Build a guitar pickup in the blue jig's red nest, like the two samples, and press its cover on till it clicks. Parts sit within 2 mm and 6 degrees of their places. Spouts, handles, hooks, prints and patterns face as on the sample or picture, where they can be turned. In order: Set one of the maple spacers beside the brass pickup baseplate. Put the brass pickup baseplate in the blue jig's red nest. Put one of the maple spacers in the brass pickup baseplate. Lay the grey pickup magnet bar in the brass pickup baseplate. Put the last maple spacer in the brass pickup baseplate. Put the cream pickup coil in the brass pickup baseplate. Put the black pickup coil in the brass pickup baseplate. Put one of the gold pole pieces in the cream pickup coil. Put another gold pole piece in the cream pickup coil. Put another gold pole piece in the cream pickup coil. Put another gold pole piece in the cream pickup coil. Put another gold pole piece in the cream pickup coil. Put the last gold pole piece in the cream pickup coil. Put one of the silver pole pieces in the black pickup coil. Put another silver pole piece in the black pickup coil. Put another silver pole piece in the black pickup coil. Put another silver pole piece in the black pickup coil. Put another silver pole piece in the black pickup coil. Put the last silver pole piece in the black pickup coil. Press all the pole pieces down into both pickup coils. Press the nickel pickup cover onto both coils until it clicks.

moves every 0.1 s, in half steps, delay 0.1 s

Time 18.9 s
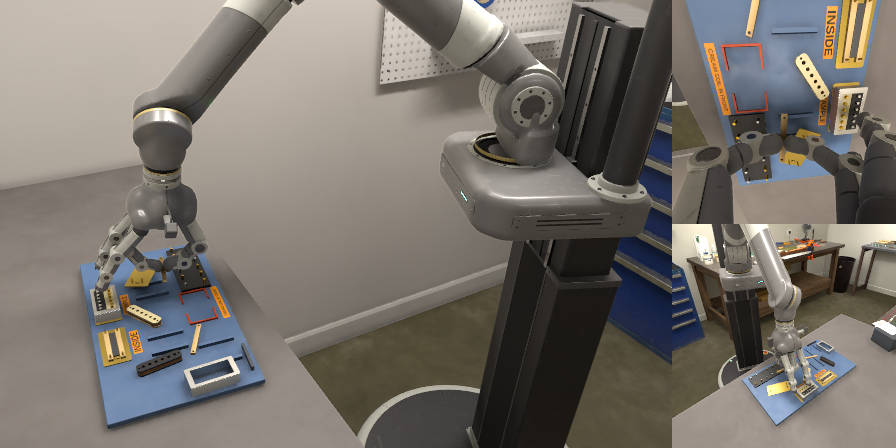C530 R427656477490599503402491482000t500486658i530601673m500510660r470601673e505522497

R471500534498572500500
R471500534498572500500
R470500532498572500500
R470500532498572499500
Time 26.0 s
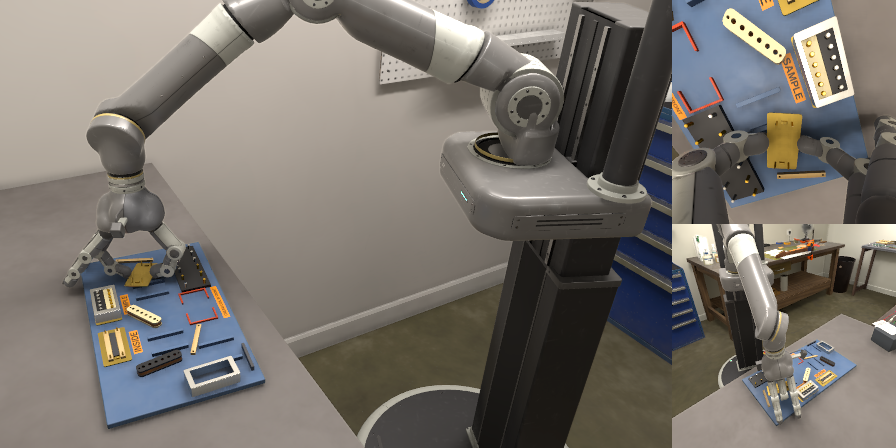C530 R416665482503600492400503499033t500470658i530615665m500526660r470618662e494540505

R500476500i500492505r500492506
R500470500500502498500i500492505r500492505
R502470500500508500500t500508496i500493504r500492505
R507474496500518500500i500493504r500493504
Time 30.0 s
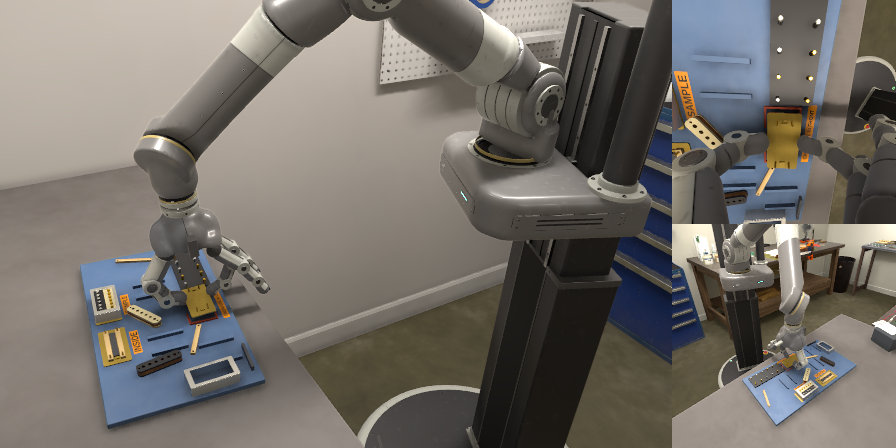C530 R446663465508600500590493542033t500470658i530614665m500526661r470612665e513527463

R500504502497500503500
R499510502
R500508502497502503500
R500506498
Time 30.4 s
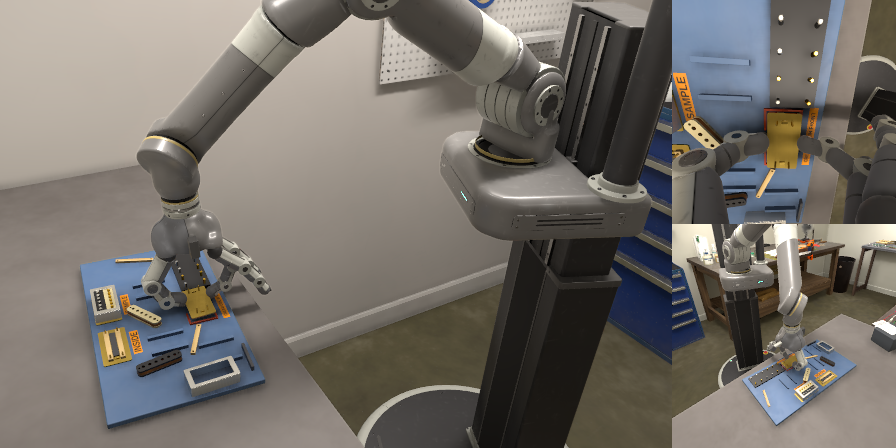C530 R445665465506600498591495542033t500470658i530615664m500526661r470613665e512527464

R500502500500500500500
R498502500
R498502500500500508500
R502504500499500515500
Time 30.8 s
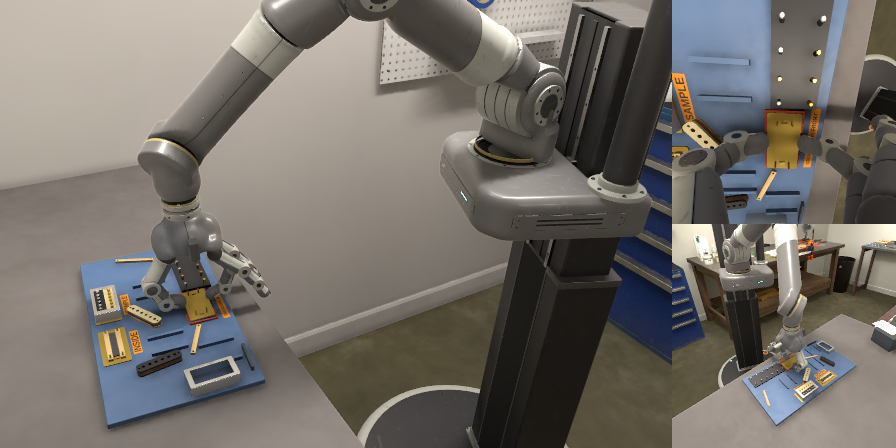C530 R445666465504600498591497542033t500470658i530615664m500526661r470613665e512527464

R502502501500500510500
R502502500501500504500
R500502500500500502500
Ri500506495r500504498
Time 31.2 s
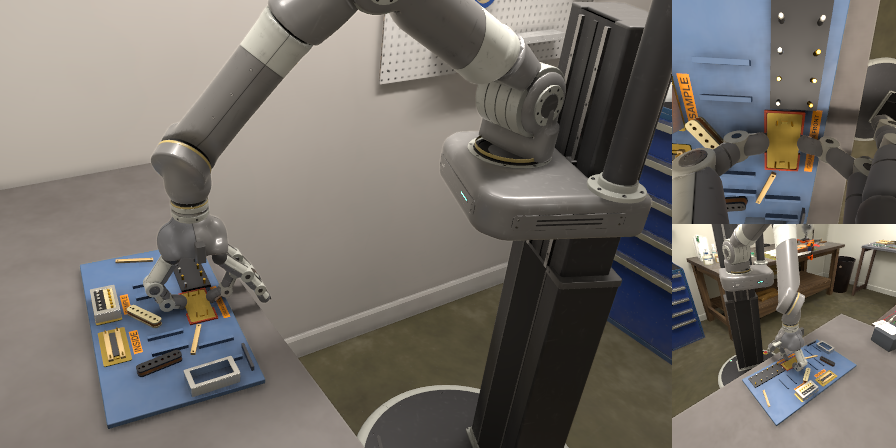C530 R445666465499600498591502542033t500470658i530615664m500526661r470613664e514525463

Rm500491496
Rr500504497
Rt500506497i500501499m500493497r500502498
Rt500502499i500499501m500497499r500499500
R500500500t500499500i500498502m500501500r500498501
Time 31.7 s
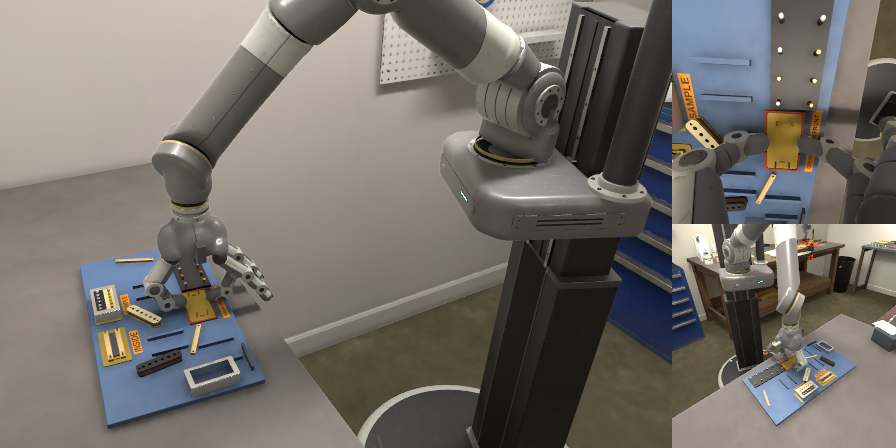C530 R445666465499600498591502542033t500470658i530620660m500527661r470618661e514525463

R500498500t500497500m500502500
R500496500t500496500m500504500
R500490500i500501500m500505500r500502499
R500484500t500498500i500503498m500503500r500505497
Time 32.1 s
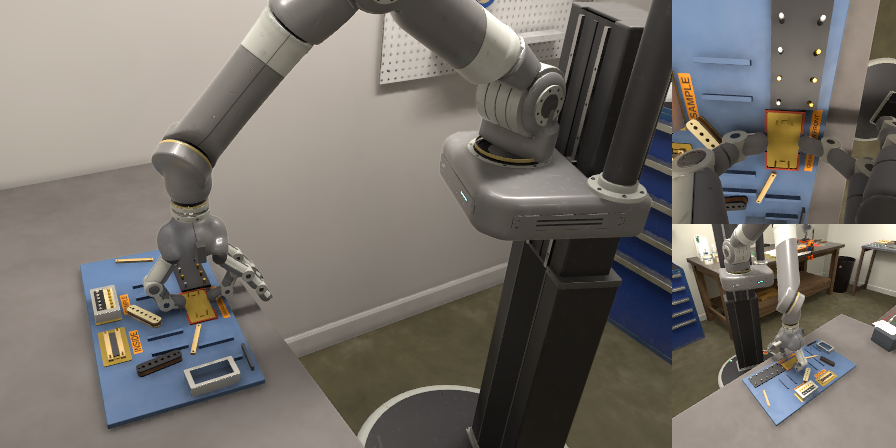C530 R445666465499600498591502542039t500467658i530619661m500529661r470616663e514525464

R500478502i500504497r500506496
R502476501i500503497r500505497
R500482500t500501500i500503498r500503498
R500494500t500501500
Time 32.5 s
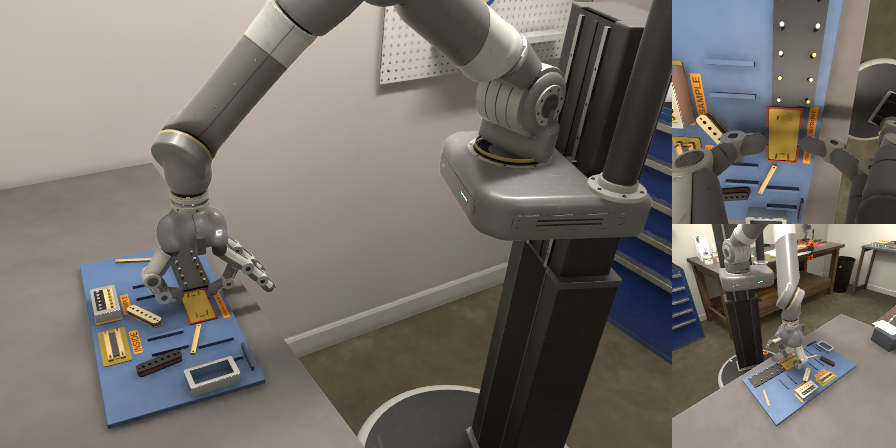C530 R445661465498600498591502542042t500466658i530623658m500531661r470624658e516522464

Ri500501499
Rr500503497
R500498498t500505500m500495499r500503497
R502484489500506500500t500513500m500487499
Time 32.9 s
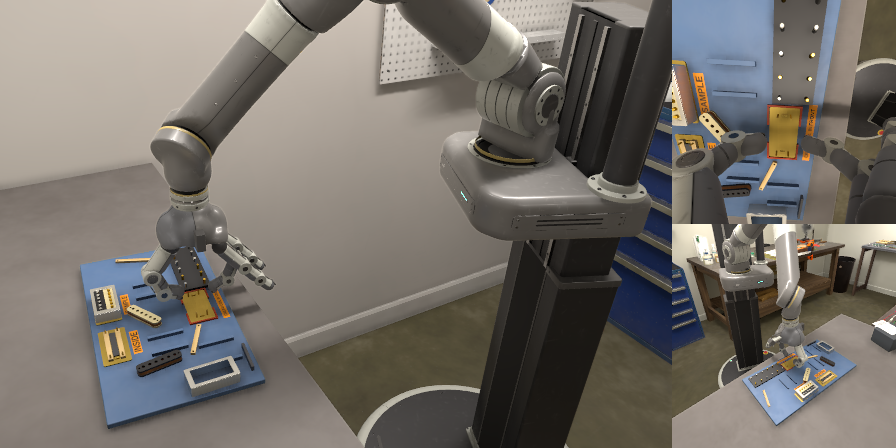C530 R445661465499600498591502542041t500467658i530624657m500531661r470622660e516522464

R505470476500512500500
R511472450502522500500t500510500m500490500
R512484429501532498500t500506500
R512498421501536498500t500496499m500498499r500503497
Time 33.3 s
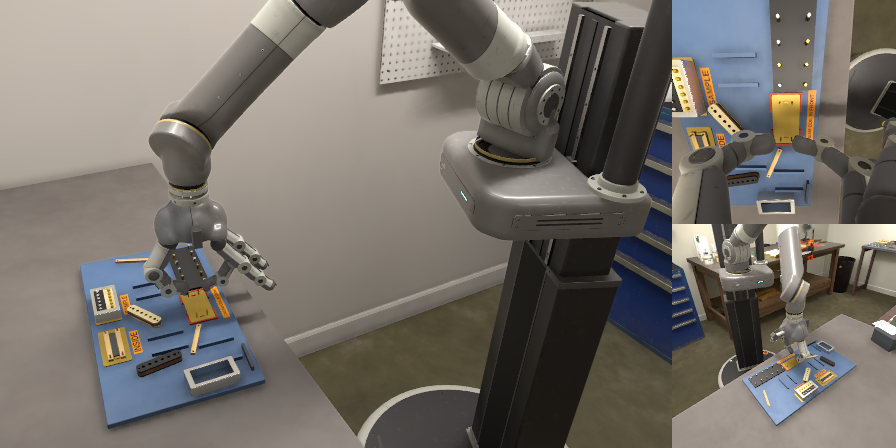C530 R447656457499600499596502530015t500479658i530624657m500518660r470621660e522521457

R513508425501534498500t500499498i500496504m500494497r500501499
R512520446501524498500t500499499i500501500m500499500r500504496
R507526468502516500500t500503499i500499501m500497499r500503497e509530461
R501518485t500503501i500501499m500502502r500505496e506522474
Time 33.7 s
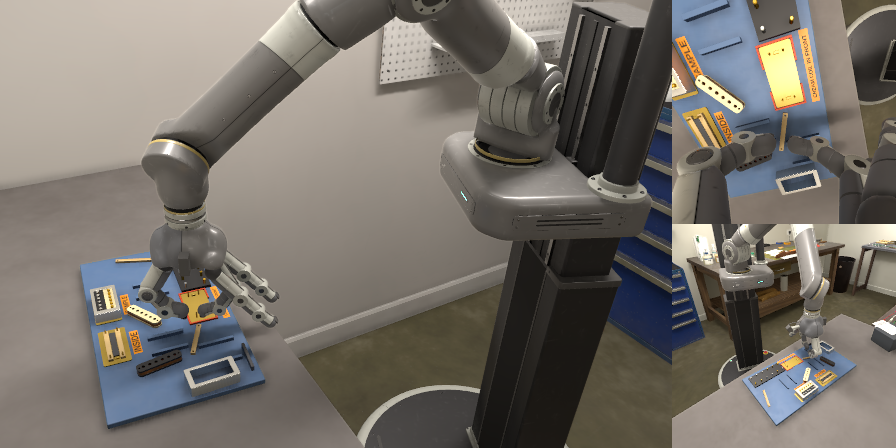C530 R450659443500600500600500507013t500479657i530624658m500514659r470620661e526527447

Rt500502500i500501499m500498500r500504496e502506491
Rt500504499i500499501m500494498r500501499
Rt500501500i500503497m500501500r500505496
R500502500m500503501r500503497
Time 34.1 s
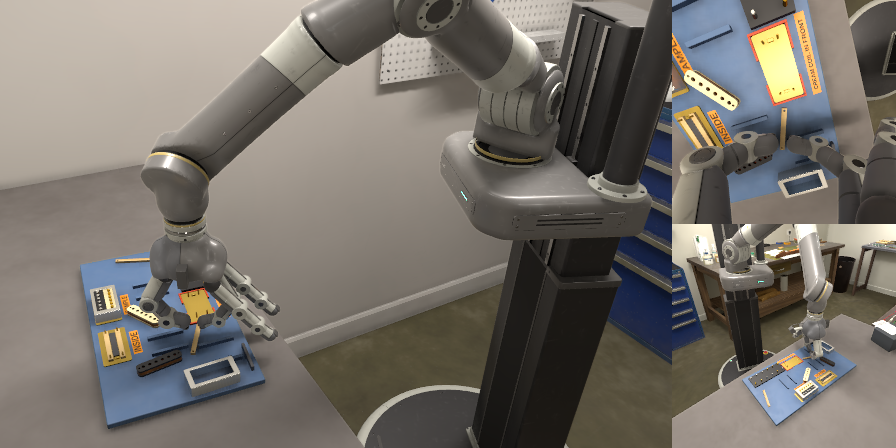C530 R450660442500600500600500506006t500482657i530621660m500511658r470619662e526528445

R500510500r500505496e499510494
R500520502i500504496m500502501r500505496e499518488
R500522500e499520486
R500520500r500503497e497516488
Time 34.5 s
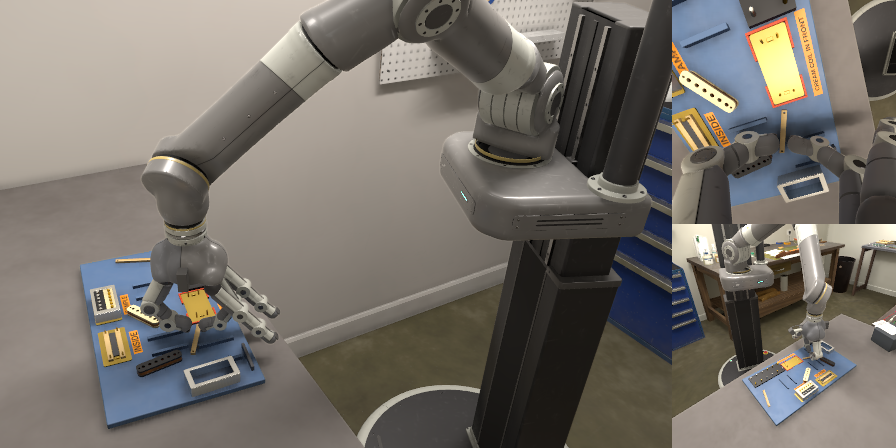C530 R450663442500600500600500506010t500482658i530622660m500515660r470623659e526531443

R500516500e498512492
R500510500e497508497
R500504500e500502498
hold
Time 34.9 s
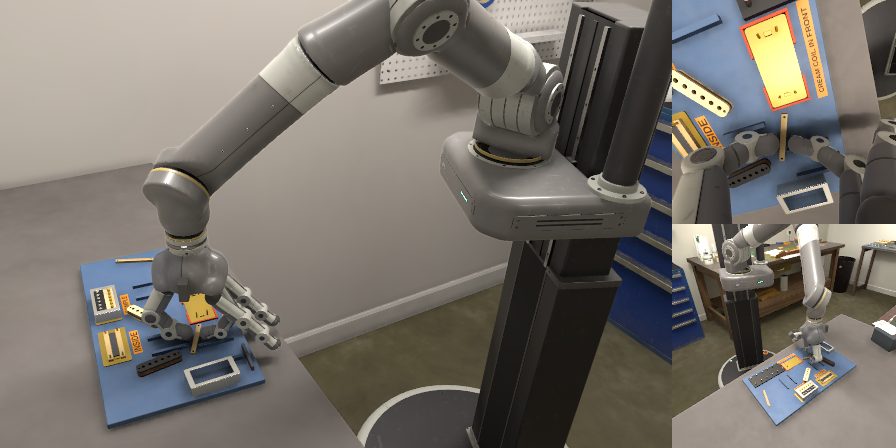C530 R450666442500600500600500506010t500482657i530622659m500515660r470625657e525533442

hold
hold
Rt500505500i500503497m500495500
hold
Rm500495500
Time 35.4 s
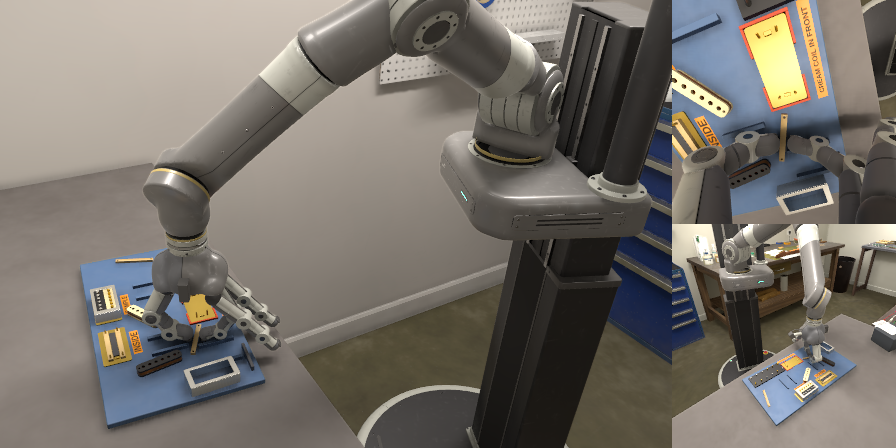C530 R450666442500600500600500506004t500485658i530621660m500512660r470625657e525533442

Rt500504500m500495500
Rm500496500
Rt500500499i500503497m500498499r500499501
Rt500501498i500499500m500496497r500493506
Ri500497502
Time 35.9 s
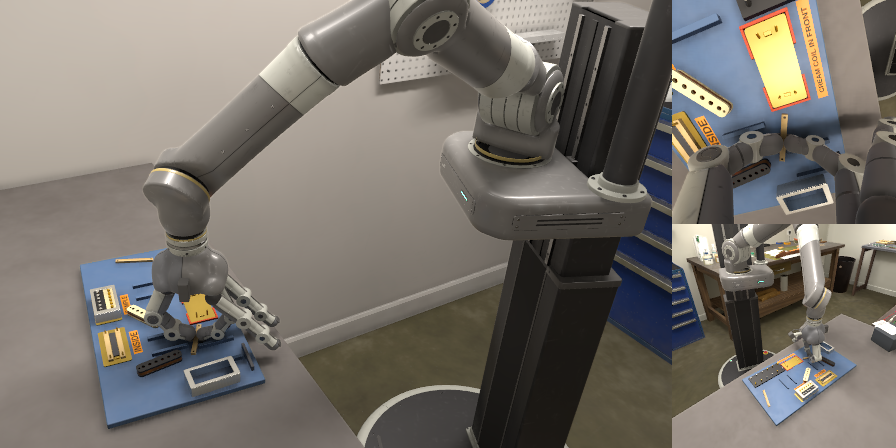C530 R450666442500600500600500506000t500486658i530620661m500510661r470624657e525533442

R500496500t500503499i500497502m500495498r500492506
R500490500i500499501r500492506
R500482500r500492506
R500474500i500502498m500495497r500492505
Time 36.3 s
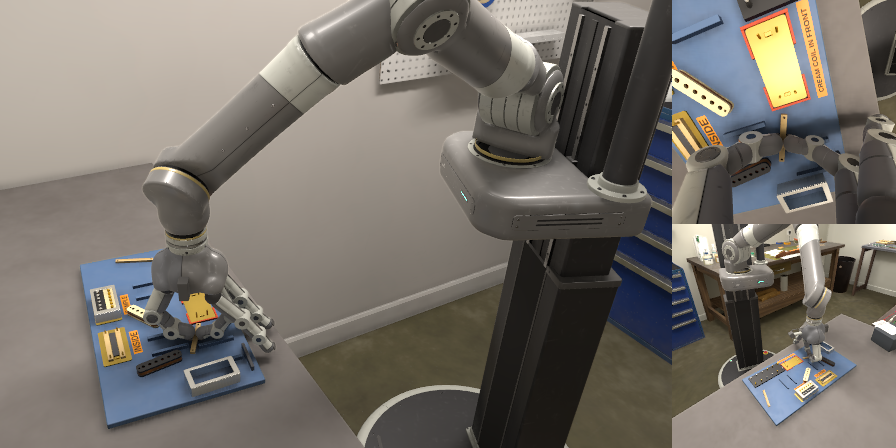C530 R450665442500600500600500506000t500486658i530613667m500510661r470614665e526532442

R499468506498498500500
R497466515498494500500r500495503
R489468533500484502500i500496503
R484478555500472502500i500494504
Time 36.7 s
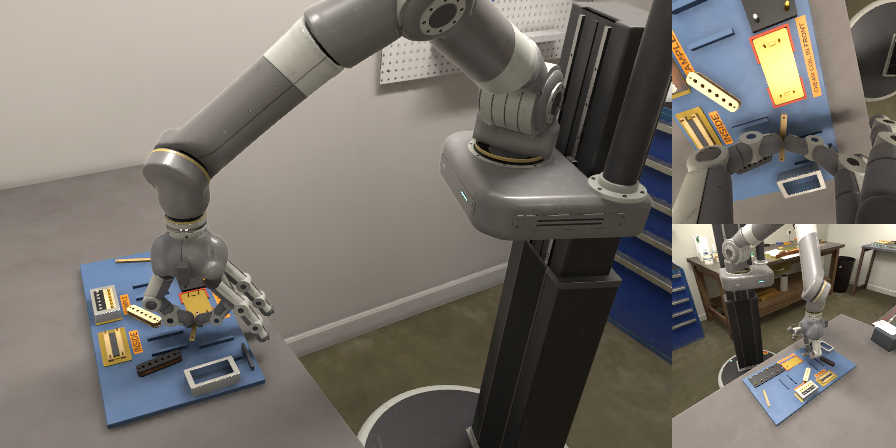C530 R449658444499600499600501510000t500486658i530614666m500510661r470607670e527527446

R481492568499466502500
R482504572499464504500
R484510561499470504500i500498501
R491520539499480502500
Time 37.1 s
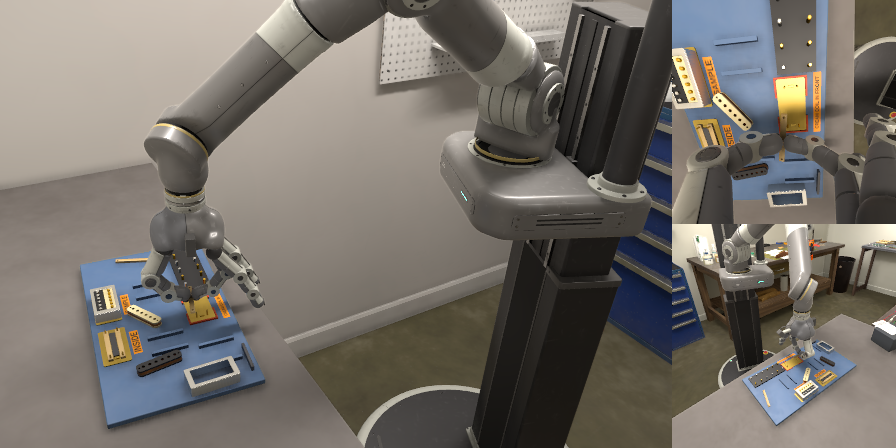C530 R445657459497600499594504535000t500486658i530608670m500510661r470605671e521523456

R494524520500488502500i500498501
R498522509
R500514500
R500506500
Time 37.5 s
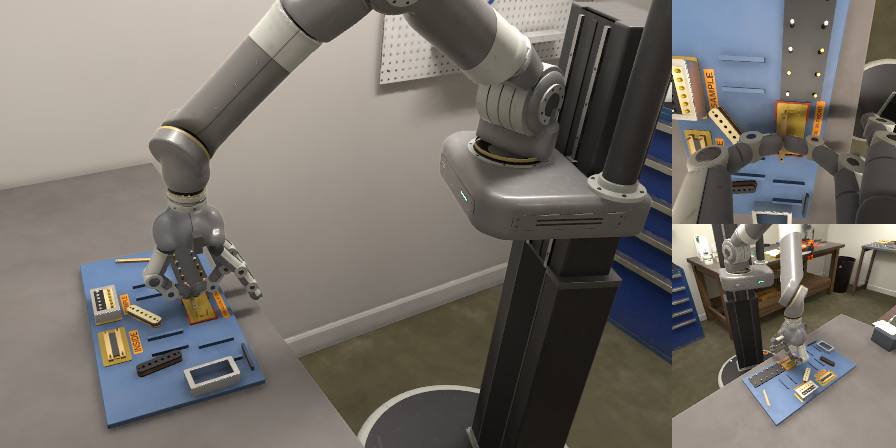C530 R444661463496600498591504542000t500486658i530606671m500510661r470605671e518525457

hold
hold
hold
R502504500
R502506501
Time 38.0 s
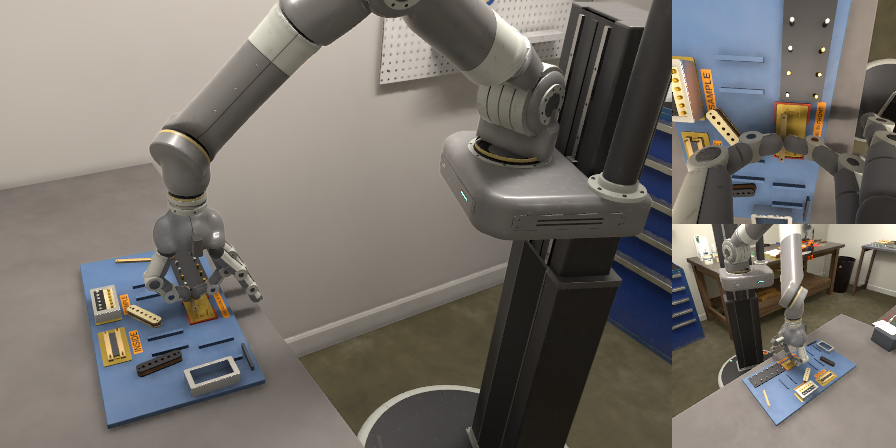C530 R444662463496600498591505542000t500486658i530606671m500509661r470605671e518525457

R502508501
R500508500
R500510500
R500512500
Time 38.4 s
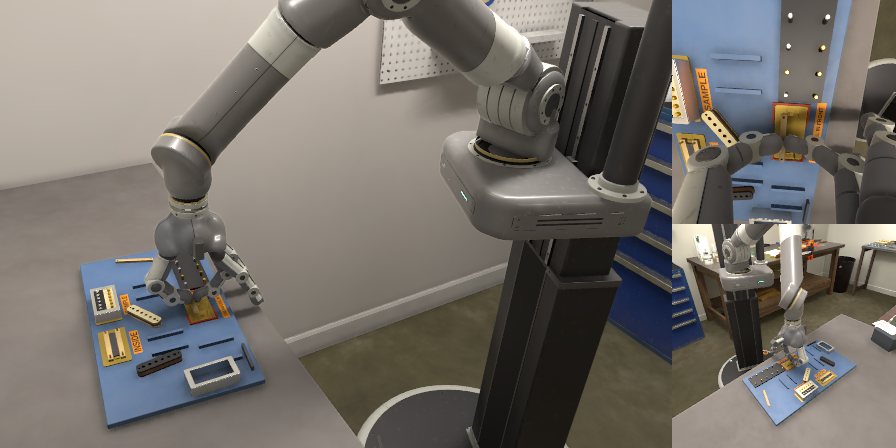C530 R444664463496600498591505542000t500486658i530606671m500509661r470605671e517526457

R500510502
R500506502
hold
hold
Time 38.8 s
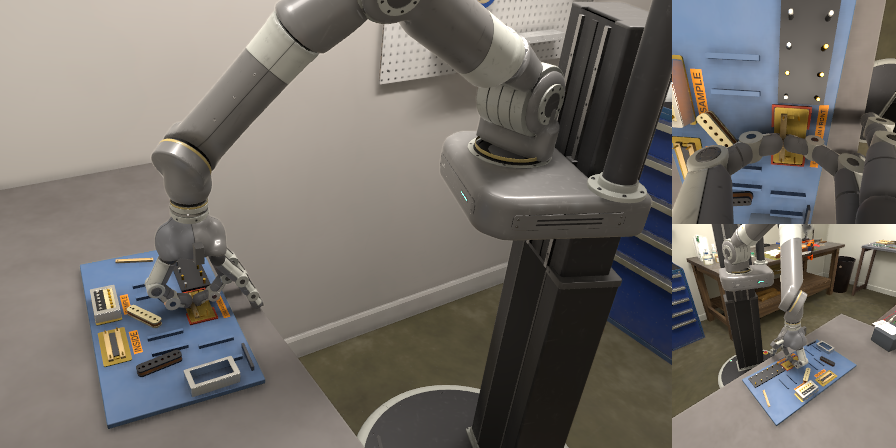C530 R444665463496600498591505542000t500486658i530606671m500509661r470605671e517527457

R500500500
Rt500501499m500498499
Rt500499500m500499500
R500498500t500498500m500502500
Rt500497500m500503500
R500494500t500498500i500505497m500505500r500505497
R500488500i500512492r500512492
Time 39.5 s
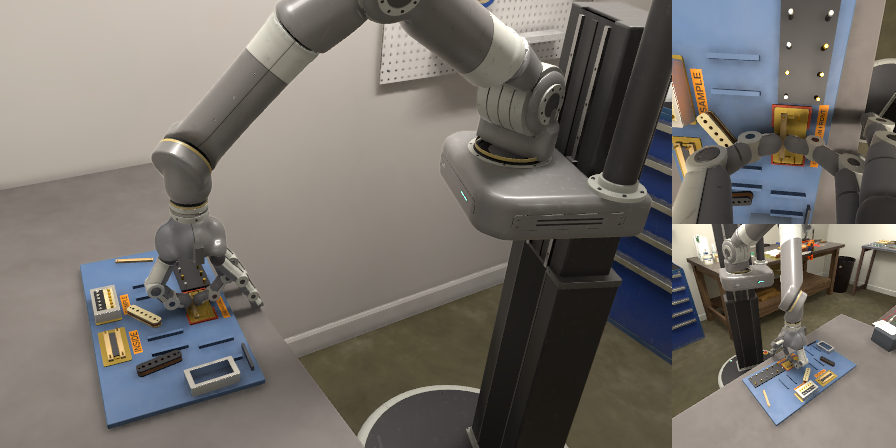C530 R444665463496600498591505542004t500484658i530606671m500511661r470606671e517526457

R500480500i500514490r500514490
R500474500i500512491r500512491
R505472495i500508494r500508494
R513472487i500505496r500505496
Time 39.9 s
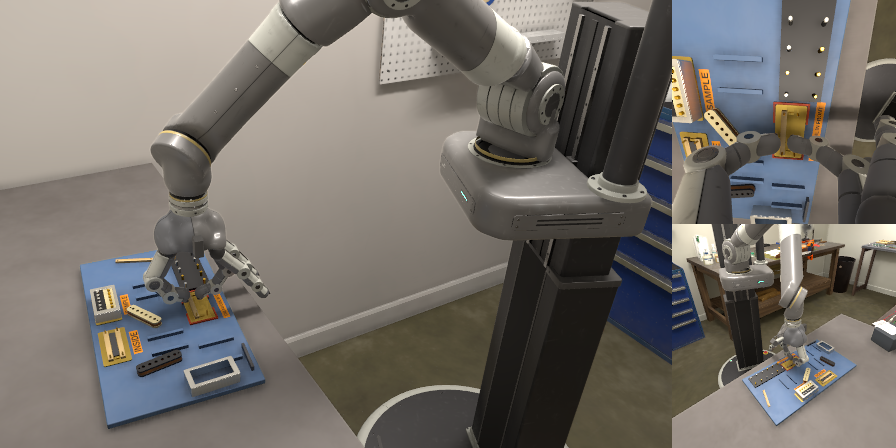C530 R444660463496600498591505542008t500483658i530621660m500514661r470621660e520523457

R530478470499500502500
R546484450497502505500r500501499
R564490432497502507500
R574494421496502509500
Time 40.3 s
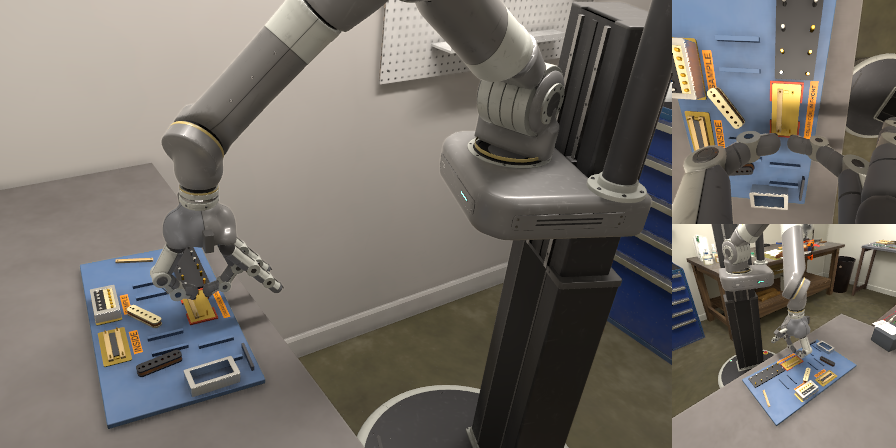C530 R452656454493600497591508541008t500483658i530624658m500514661r470624657e529517454

R576502421496502507500
R568510429497502507500
R553518445
R535524463499500502500
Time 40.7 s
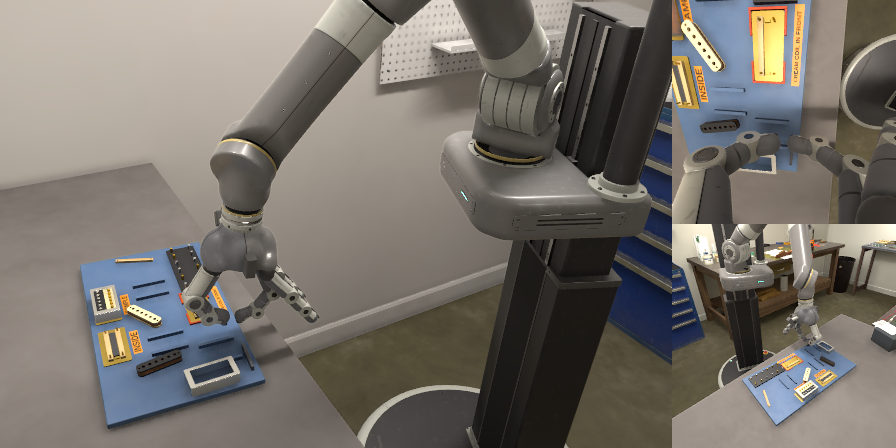C530 R468657438487599494591514539008t500483658i530624658m500514661r470625657e541513448

R518520481
R506510492498500500500
hold
hold
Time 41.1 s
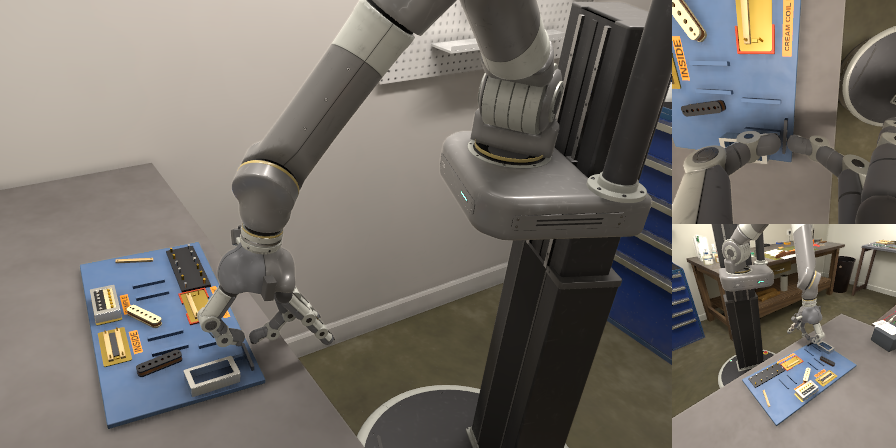C530 R471661434486599494591516539008t500483658i530624658m500514661r470625657e541514447

hold
R500508500
R500516500
R500520500
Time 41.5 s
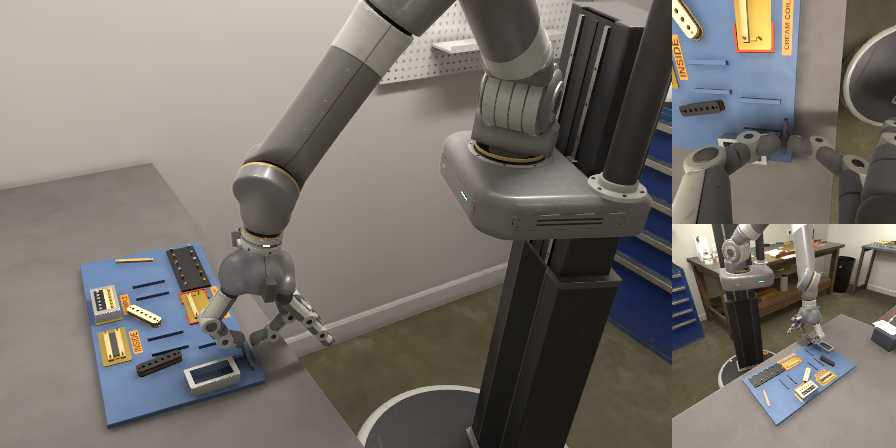C530 R471662434486599494591516539008t500483658i530624658m500514661r470625657e540515446

R500516498
R500512500
R500508500
hold
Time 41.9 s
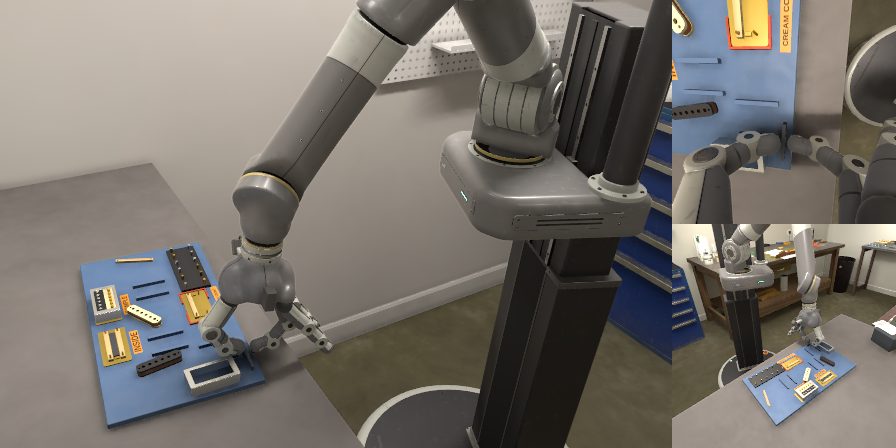C530 R471665434486599494591516539008t500483658i530624658m500514661r470625657e538517446

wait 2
Rt500505500m500494500
hold
Rt500505499m500494499
Rt500505499m500496499
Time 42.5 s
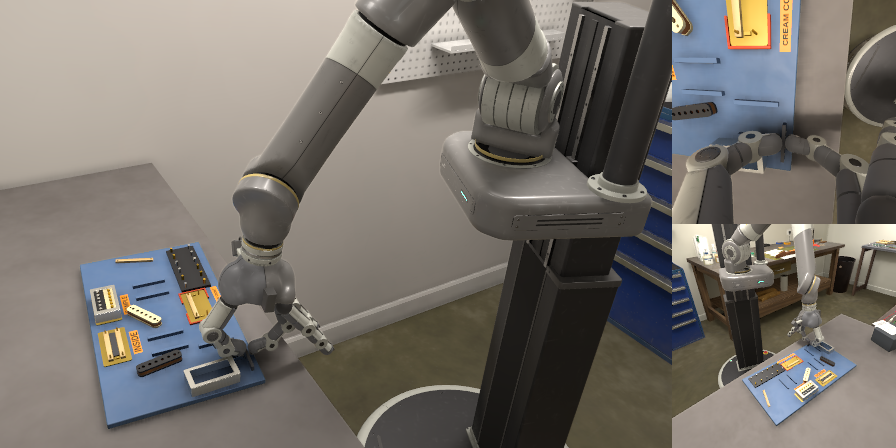C530 R471665434486599493591516539000t500487658i530624658m500510661r470625657e538517446

Rt500501499m500497498r500499500
Rt500504496i500498502m500490494r500496503
Rt500508494i500494505m500484490r500493506
Rt500511493i500490508m500481488r500492506
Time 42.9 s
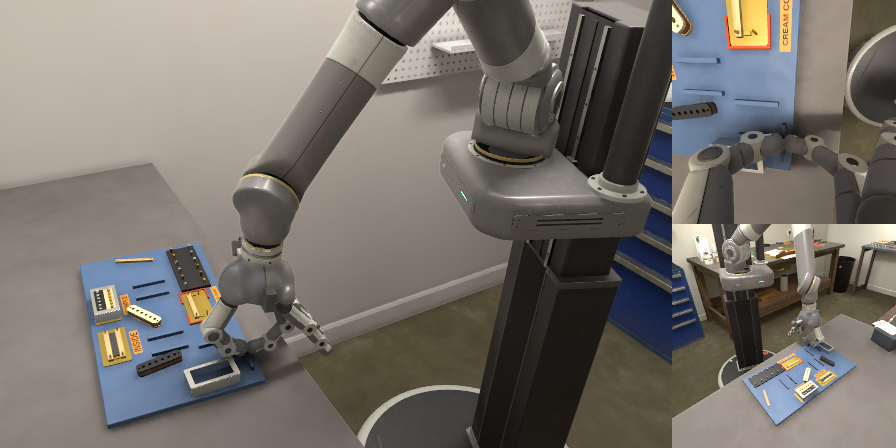C530 R471665434486599493591516539000t500488658i530622660m500508660r470621660e538517446

Rr500492506
Rt500512493i500492506r500492506
Ri500492505m500481487r500492505
R500496500i500492505r500492505
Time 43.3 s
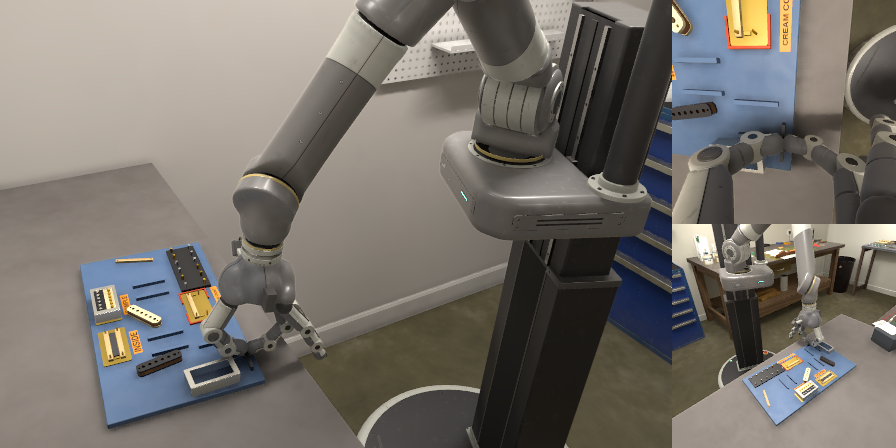C530 R471665434486599493591516539000t500488658i530611668m500508661r470611668e538517446

R499492504i500492505r500492505
R496490511i500492505r500492505
R491492525501500498500i500493504r500492504
R482496539504498493500r500492504
